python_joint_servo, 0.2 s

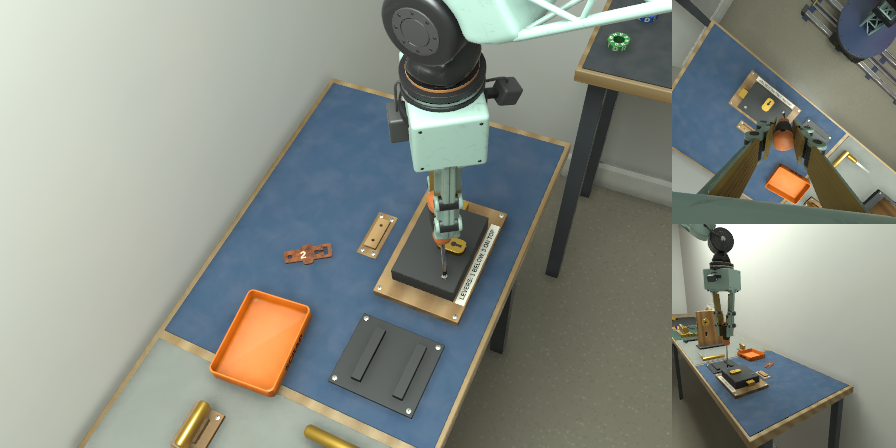R joints 10 41 83 0 57 -41, 890 -158 220, -1 -1 -100, -51 86 0, 32. Torso joints 146. Camera 683 345 990, 35 -46 -82, -88 -45 -13
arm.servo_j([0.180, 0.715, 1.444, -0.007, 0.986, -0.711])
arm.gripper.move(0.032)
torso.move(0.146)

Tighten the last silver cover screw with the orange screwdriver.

arm.servo_j([0.179, 0.714, 1.446, -0.009, 0.983, -1.084])
arm.gripper.move(0.000)
